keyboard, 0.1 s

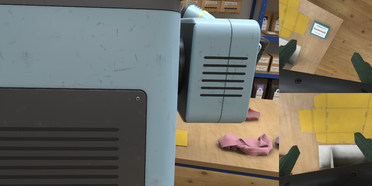R 85 261 894, 0 100 0, -100 0 -4, 110. L -375 181 914, 0 100 0, -100 0 -4, 110. Base. Camera 571, 1 38 93, 100 -3 0

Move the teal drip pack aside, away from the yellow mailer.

B 9 16 -1.1
